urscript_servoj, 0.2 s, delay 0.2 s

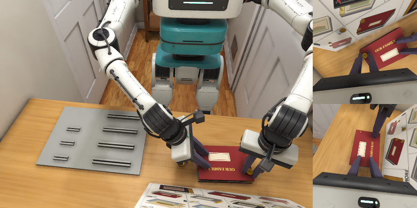R joints 79 13 -92 54 114 -59 -61, 576 44 43, -2 58 -82, 100 4 0, 34. L joints 89 20 -104 54 -83 78 -166, 606 181 42, 0 0 -100, -34 -94 0, 21. Torso joints 375. Base. Camera 902 -75 686, -65 -7 -76, -8 100 -2
servoj([1.3714, 0.2213, -1.6012, 0.9487, 1.9938, -1.0369, -1.0668]) # right
rq_move(188) # right
servoj([1.5518, 0.3415, -1.8078, 0.9361, -1.4408, 1.3615, -2.9039]) # left
rq_move(213) # left
set_torso([0.375])
set_base([0.000, 0.000, 0.0000])

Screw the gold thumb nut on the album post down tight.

servoj([1.3691, 0.2189, -1.6041, 0.9458, 1.9910, -1.0358, -1.0666]) # right
servoj([1.5518, 0.3409, -1.8079, 0.9350, -1.4405, 1.3618, -2.9054]) # left
rq_move(191) # left
set_base([0.000, 0.000, 0.0002])
